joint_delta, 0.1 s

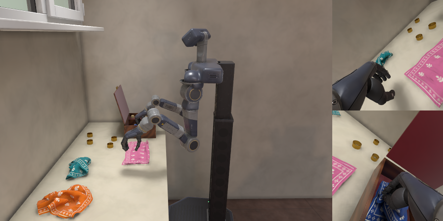R joints 61 13 -74 110 3 -76 16, 465 -170 867, 1 0 -100, 100 1 1, 0, tips 16 39 123, 22 51 126, 3 45 124, -13 47 122, -27 49 109. L joints 25 4 11 124 23 -91 -29, 396 324 932, 9 0 -100, -100 2 -9, 35, tips 15 -22 124, 21 -71 125, 4 -72 125, -12 -72 122, -28 -74 109. Torso joints 612. Base. Camera 41 1574 1542, 12 -95 -29, -99 -13 0

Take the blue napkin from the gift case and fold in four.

R494516511526517482494500t504535480i497475487m502492495r500500500l499500500 L500500500500500500500499t500500500i501501500m500500500r500500500l500500500 B500500500
